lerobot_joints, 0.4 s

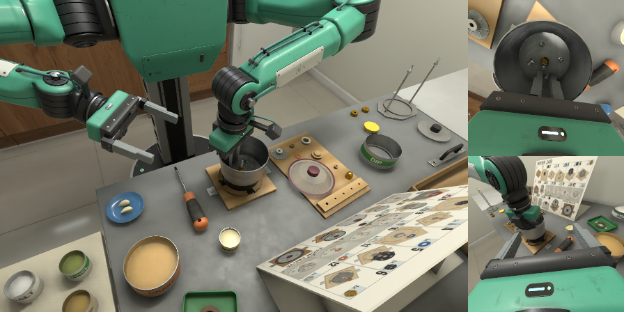R joints 127 72 -136 139 2 -13 -89, 507 -168 183, 63 73 -26, 76 -65 0, 110. L joints 102 15 -102 98 100 -80 -73, 538 -19 64, -1 0 -100, 46 -89 -1, 15. Torso joints 543. Base. Camera 906 -230 550, -58 35 -74, 46 89 6
{"right_j1.pos": 126.8, "right_j2.pos": 72.0, "right_j3.pos": -135.7, "right_j4.pos": 138.6, "right_j5.pos": 2.0, "right_j6.pos": -12.7, "right_j7.pos": -89.4, "right_grip.pos": 100, "left_j1.pos": 101.7, "left_j2.pos": 15.4, "left_j3.pos": -102.3, "left_j4.pos": 97.8, "left_j5.pos": 100.2, "left_j6.pos": -79.8, "left_j7.pos": -72.8, "left_grip.pos": 13, "t1.pos": 542.6, "forward.pos": 0.0, "left.pos": 0.0, "turn_left.pos": 0.0}

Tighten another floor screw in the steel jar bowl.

{"right_j1.pos": 127.6, "right_j2.pos": 71.9, "right_j3.pos": -136.2, "right_j4.pos": 138.6, "right_j5.pos": 2.5, "right_j6.pos": -12.7, "right_j7.pos": -89.5, "right_grip.pos": 100, "left_j1.pos": 104.6, "left_j2.pos": 15.3, "left_j3.pos": -103.9, "left_j4.pos": 97.4, "left_j5.pos": 103.2, "left_j6.pos": -78.8, "left_j7.pos": -50.2, "left_grip.pos": 13, "t1.pos": 540.4, "forward.pos": 0.0, "left.pos": 0.0, "turn_left.pos": 0.0}
